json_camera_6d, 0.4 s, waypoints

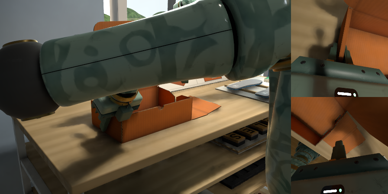R 126 -57 885, -1 95 31, -11 -30 95, 0. L -100 74 737, -34 65 68, 79 -20 58, 16. Base. Camera 322, 0 -95 -31
{"right": {"position": [0.126, -0.057, 0.885], "rotation": [-0.994, 0.027, -0.103, -0.106, -0.305, 0.947], "gripper": 0.000}, "left": {"position": [-0.100, 0.074, 0.737], "rotation": [-0.514, -0.734, 0.444, 0.789, -0.201, 0.581], "gripper": 0.016}, "base": [0.000, 0.000, 0.000]}

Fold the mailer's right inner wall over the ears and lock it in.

{"right": {"position": [0.184, -0.049, 0.943], "rotation": [-0.878, -0.139, 0.457, 0.478, -0.264, 0.838], "gripper": 0.000}, "left": {"position": [-0.101, 0.085, 0.742], "rotation": [-0.508, -0.749, 0.425, 0.784, -0.197, 0.589], "gripper": 0.016}, "base": [0.000, 0.000, 0.000]}
